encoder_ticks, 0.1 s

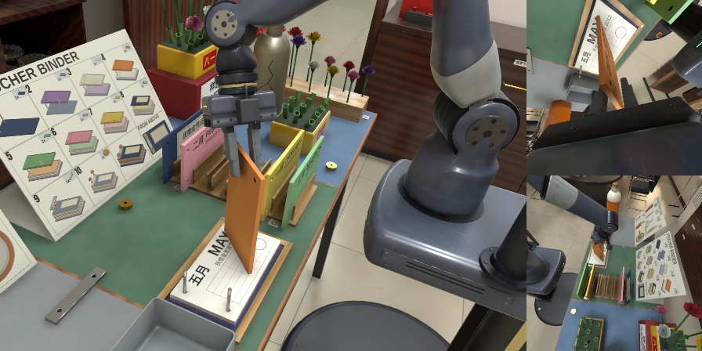R joints -22 33 93 24 69 -128, 383 224 206, -33 28 -90, -67 -75 1, 26. Torso joints 509. Base. Camera 158 784 621, 26 -77 -58, -91 -40 11
1797,2418,3106,2327,2830,591,26,509,0,0,2048

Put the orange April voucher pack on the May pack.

1705,2363,3149,2173,2729,753,26,509,0,0,2048
